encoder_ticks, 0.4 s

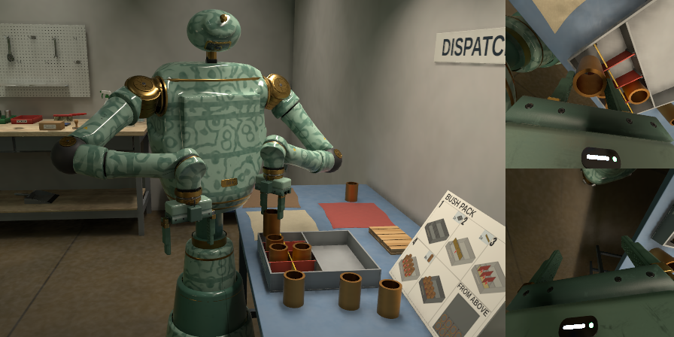R joints 53 55 -72 120 97 -106 96, 352 -239 156, 0 0 -100, 0 100 0, 110. L joints 33 32 -70 134 97 -140 66, 233 108 142, -1 0 -100, 95 30 -1, 55. Torso joints 479. Base. Camera 1352 -695 634, -81 53 -24, 54 84 1
2649,2673,1224,3418,3152,840,3143,110,2429,2414,1253,3573,3156,455,2800,55,479,0,0,2048

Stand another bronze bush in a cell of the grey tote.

2649,2674,1224,3418,3152,840,3143,110,2407,2413,1260,3562,3124,468,2772,44,479,0,0,2048
